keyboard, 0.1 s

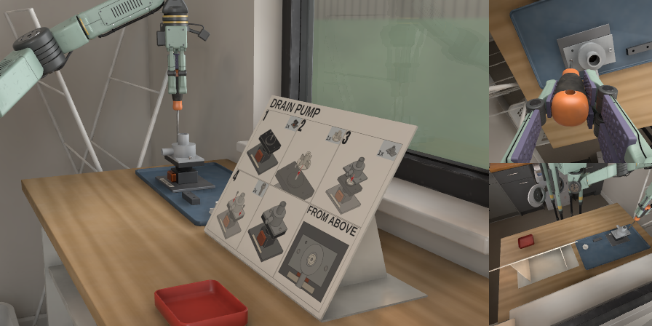R -170 153 1569, 1 100 0, 14 0 -99, 31. Base. Camera 403, 0 22 98, 100 0 0

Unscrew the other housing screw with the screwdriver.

> s1 e12 x30
